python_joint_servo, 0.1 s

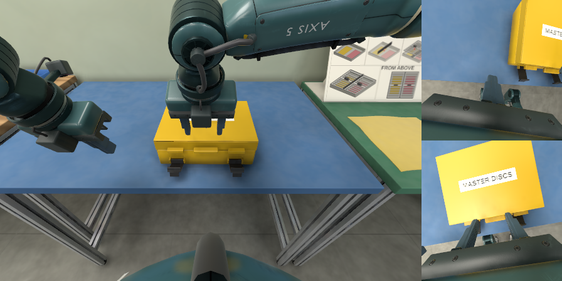R joints 121 14 -99 107 -82 80 -88, 413 15 949, 36 1 -93, 1 -100 0, 58. L joints 107 69 -85 136 93 -84 62, 373 214 931, 36 -15 -92, -12 -99 11, 0. Torso joints 249. Base. Head 0 42. Camera 113 0 1184, 74 0 -67, 0 -100 0
right.servo_j([2.120, 0.238, -1.730, 1.868, -1.437, 1.404, -1.540])
right.gripper.move(0.058)
left.servo_j([1.873, 1.206, -1.487, 2.365, 1.629, -1.467, 1.085])
left.gripper.move(0.000)
torso.move(0.249)
base.move(0.000, 0.000, 0.000)
head.move(0.000, 0.732)

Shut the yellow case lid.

right.servo_j([2.082, 0.228, -1.757, 1.910, -1.475, 1.373, -1.488])
right.gripper.move(0.055)
left.servo_j([1.872, 1.207, -1.487, 2.366, 1.628, -1.467, 1.085])
head.move(0.000, 0.731)
